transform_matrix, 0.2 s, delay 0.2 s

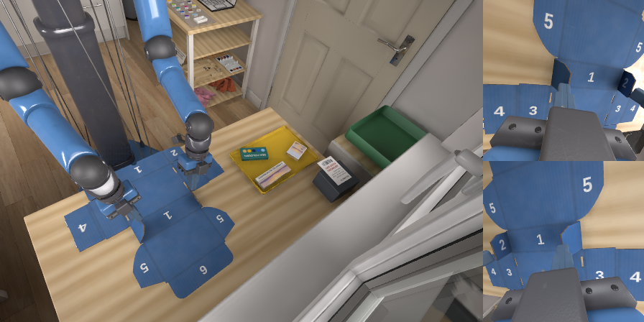R 561 -90 80, 23 23 -95, 6 -97 -22, 0. L 556 101 82, 18 -24 -95, 0 -97 24, 0. Base. Camera 953 -127 834, -41 45 -79, 60 79 14
right matrix: 0.972 0.061 0.226 0.561 0.008 -0.974 0.228 -0.090 0.234 -0.220 -0.947 0.080; gripper: 0.000
left matrix: 0.983 0.003 0.184 0.556 0.047 -0.971 -0.235 0.101 0.178 0.240 -0.954 0.082; gripper: 0.000
base: 0.000 0.000 0.000

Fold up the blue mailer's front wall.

right matrix: 0.951 0.287 0.113 0.531 0.268 -0.951 0.152 -0.070 0.151 -0.114 -0.982 0.089; gripper: 0.040
left matrix: 0.973 0.002 0.232 0.473 0.040 -0.986 -0.162 0.107 0.228 0.167 -0.959 0.096
